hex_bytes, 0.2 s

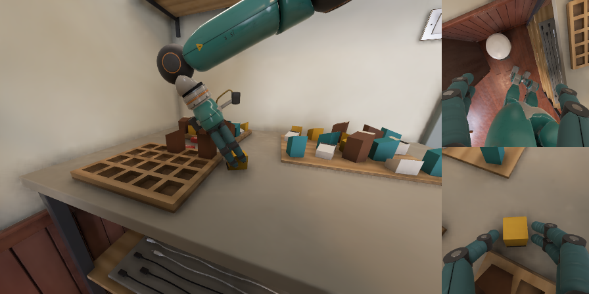R 35 144 347, 53 84 5, 10 -1 -99, 51, tips 0 -35 145, 12 34 147, -12 33 147. L -285 -93 -9, -1 100 1, 67 0 74, 126, tips 0 75 145, 12 -74 147, -12 -74 147. Base. Head -26 20. Camera 981, 0 34 94, 100 0 0

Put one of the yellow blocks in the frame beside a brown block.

7E87FE822800800800979800800800800800800800800800800800800800800800000800800800800800800800800800800800800800800
